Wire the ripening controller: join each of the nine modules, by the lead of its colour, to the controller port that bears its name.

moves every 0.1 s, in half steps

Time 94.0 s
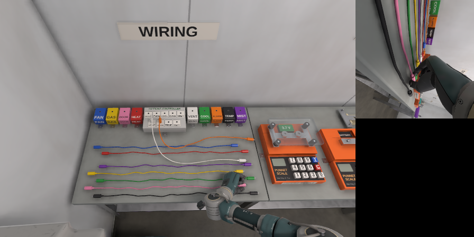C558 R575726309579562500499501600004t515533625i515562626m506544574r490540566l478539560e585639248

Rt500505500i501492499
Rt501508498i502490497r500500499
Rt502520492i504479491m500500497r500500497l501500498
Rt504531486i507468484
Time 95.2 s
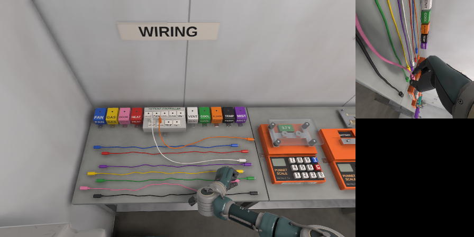C558 R563715311576565500498501600001t514535624i518559626m507544565r490541558l479539553e585638248

R405444522495496519500m500500497r500501498
R403448522494496522500t504519493i503480492m500501498l500501499
R402452525495496524500t503516495i502483494r500501499l500501499
R401454528495496526500r500502499l500501499
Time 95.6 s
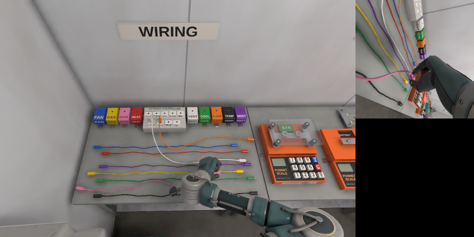C558 R542705317564577500495505600002t514535624i517559626m507545563r490542556l478541551e583638257

R402456529495494526500e479488565
R403458531495494526500t504516495
R403460533494494528500
R407462536494494528500
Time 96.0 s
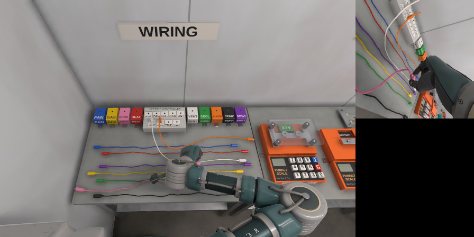C558 R522697324548588499490507599002t516535624i516559626m507545563r490543556l478541551e578636272

R409464542495494530500
R411466545493494531500
R412468549494494533500e473484546
R416468554494494533500
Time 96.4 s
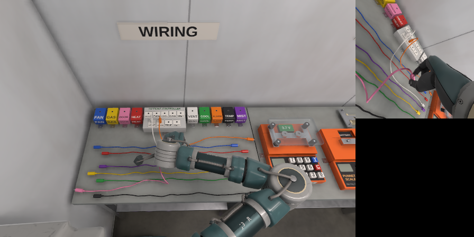C558 R503690335527596496484508598002t516535624i516559626m507545563r490543556l478541551e572634284

R422470558493494535500t501518494i503482493
R428476562493492535500t502521492i504479491
R434482566493492535500t501518494i503482493
R440486570493492535500t502521492i504479491
